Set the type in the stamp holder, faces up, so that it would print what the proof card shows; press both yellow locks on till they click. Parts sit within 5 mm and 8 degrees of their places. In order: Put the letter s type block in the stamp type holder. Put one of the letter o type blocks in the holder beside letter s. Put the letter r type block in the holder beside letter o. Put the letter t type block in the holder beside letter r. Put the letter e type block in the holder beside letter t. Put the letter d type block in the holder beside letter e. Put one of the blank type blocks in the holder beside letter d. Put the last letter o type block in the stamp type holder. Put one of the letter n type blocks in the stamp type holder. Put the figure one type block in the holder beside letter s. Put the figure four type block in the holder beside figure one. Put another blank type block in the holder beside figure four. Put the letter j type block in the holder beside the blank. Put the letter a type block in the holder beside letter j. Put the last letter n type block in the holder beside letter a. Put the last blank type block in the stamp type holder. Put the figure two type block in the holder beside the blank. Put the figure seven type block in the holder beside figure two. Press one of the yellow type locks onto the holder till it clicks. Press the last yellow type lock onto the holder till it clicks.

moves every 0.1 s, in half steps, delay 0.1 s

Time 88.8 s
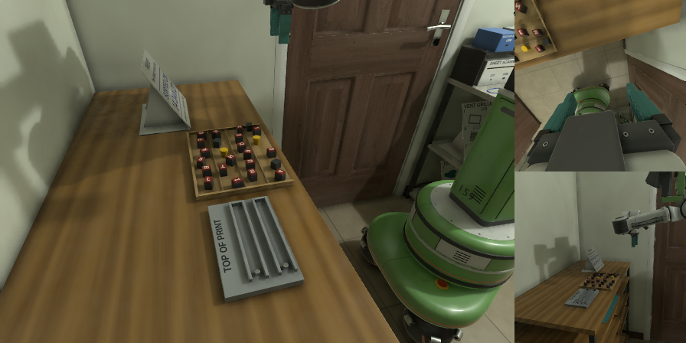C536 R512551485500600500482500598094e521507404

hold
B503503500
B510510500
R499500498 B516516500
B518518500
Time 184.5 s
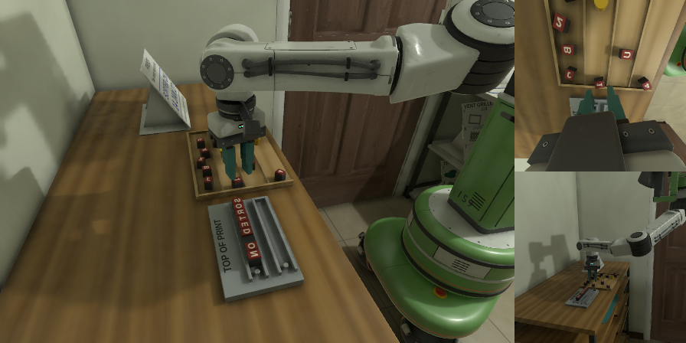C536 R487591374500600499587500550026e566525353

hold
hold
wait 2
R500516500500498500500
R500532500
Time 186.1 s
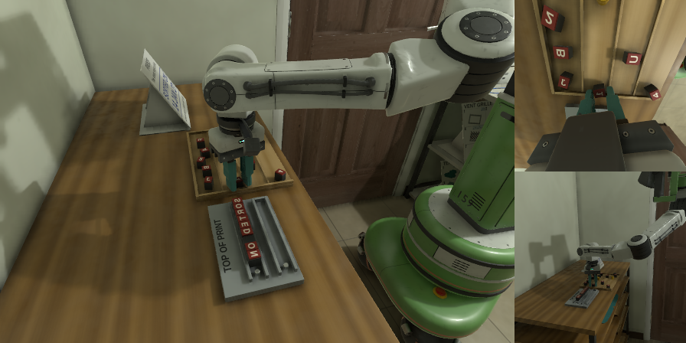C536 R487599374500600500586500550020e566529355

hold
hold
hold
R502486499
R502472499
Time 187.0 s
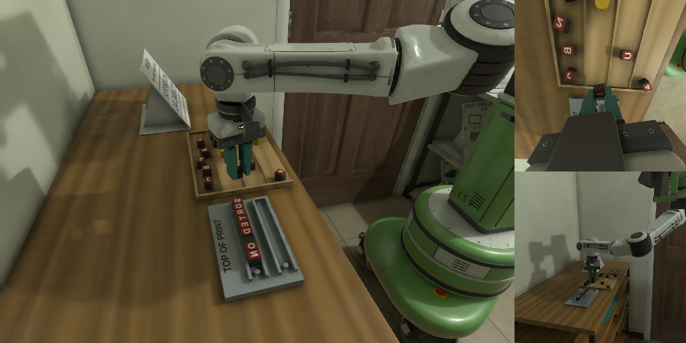C536 R487591374500600500586500550019e566525354

R508476491501504502500e515490489
R516482479500508504500
R526492465499516510500
R533502453496524514500
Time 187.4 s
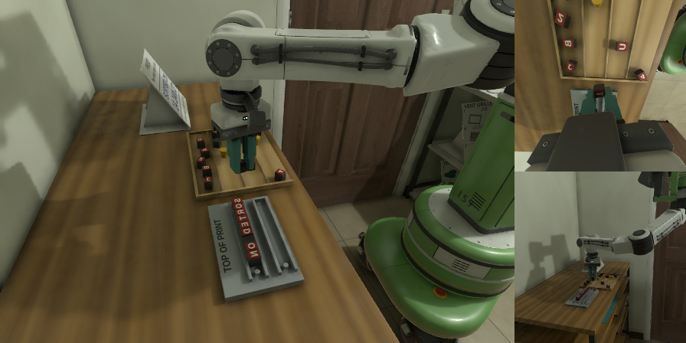C536 R489586371497600500589502546019e569523351

R538508449494526515500
R535512452494526513500
R528514464494520510500
R520512475497512506500
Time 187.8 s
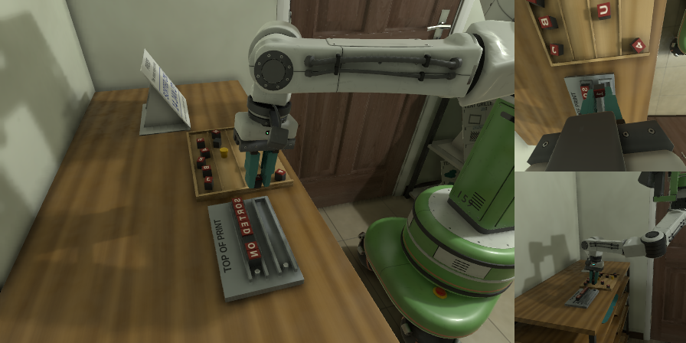C536 R497588360487599497595513529019e584524348

R509506488
hold
hold
hold
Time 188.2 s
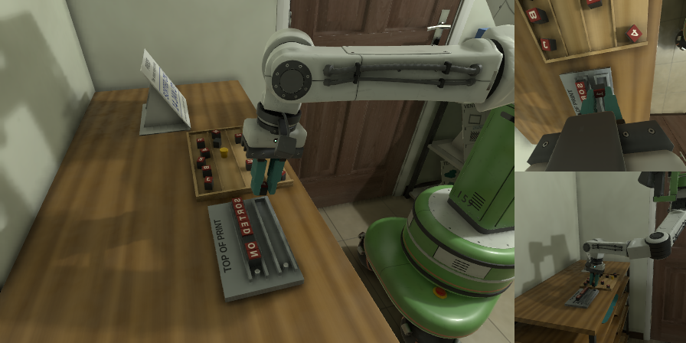C536 R499589358485599496596515525019e589524347

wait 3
R502518499500502500504
R501536497e502510503
R502532499
R503516501
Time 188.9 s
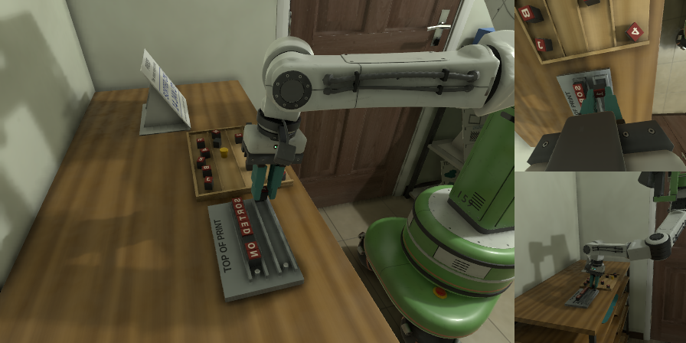C536 R499593358485599497596515524019e589526348

R503506501
R505502502
R505500502
R504502502501500497500
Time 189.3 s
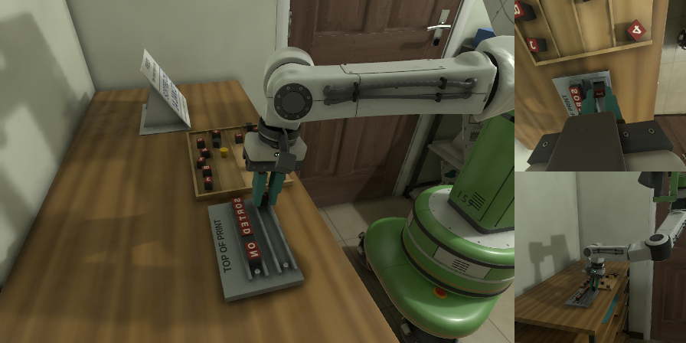C536 R499596358485599496596516524019e589526348

R504506502501500490500
R502508503503500485500
R498510505504500479500
R497508506506500478500
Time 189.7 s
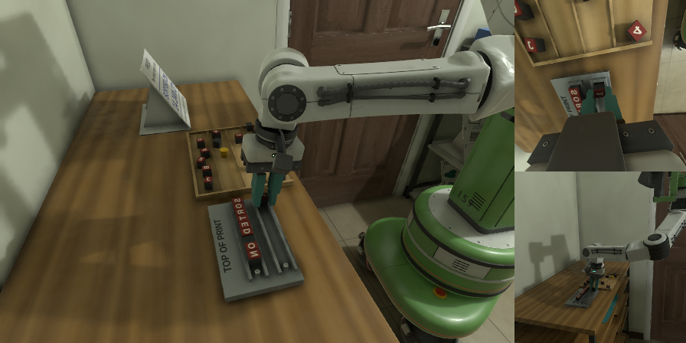C536 R499596358489599497596511525019e586526348

R498506505504500486500
hold
hold
R500500500500500500510
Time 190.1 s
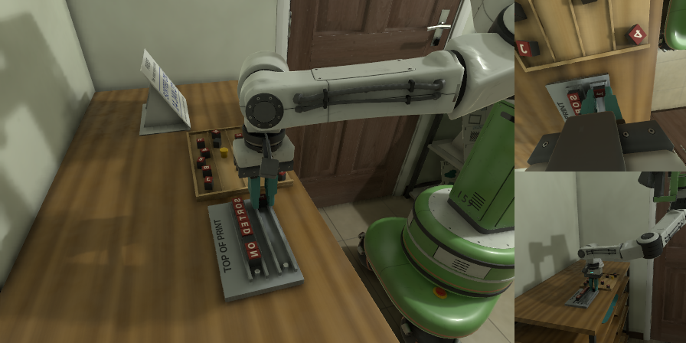C536 R498598359499600500597501525019e580525349

R500500500499500498507
hold
hold
hold
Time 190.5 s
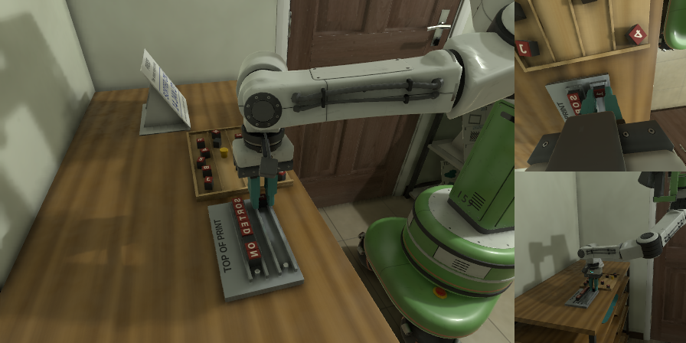C536 R498598359500600500597500525020e579525349

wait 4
R502498499
hold
hold
hold
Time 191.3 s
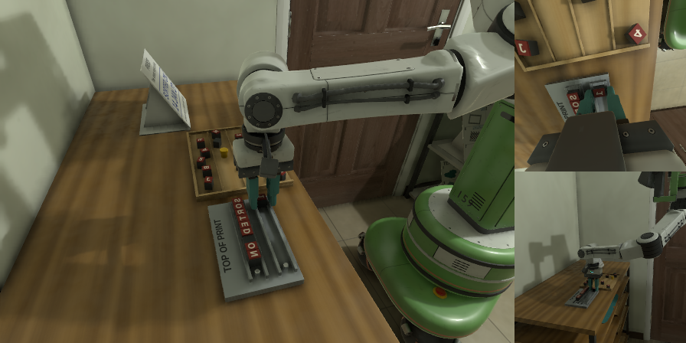C536 R499598359500600500597500525026e579525349

R501496502
R501492502
R500484500
R500474500
R500470500
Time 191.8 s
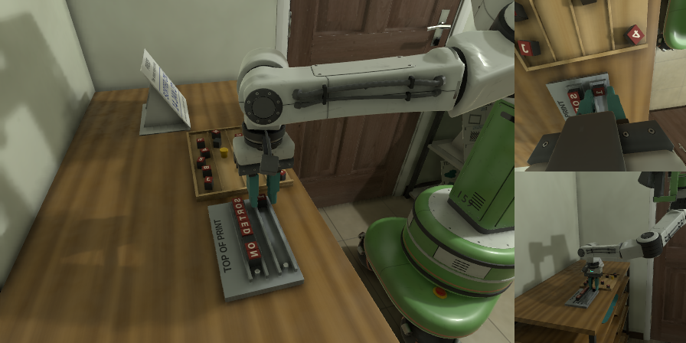C536 R499596359500600500597500525026e580524349

R501470502
R503474505500488500500
R506478510500474500500
R509486520502452499500e507504501
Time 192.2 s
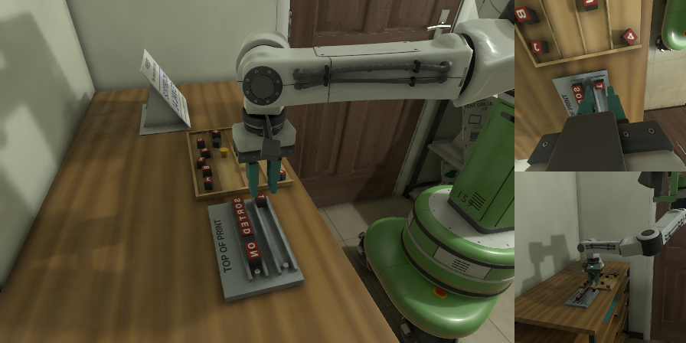C536 R499590359500600499596500529026e580522348

R511490528500432500500
R514494533500416500500
R516498537500408500500
R520500539500404500500
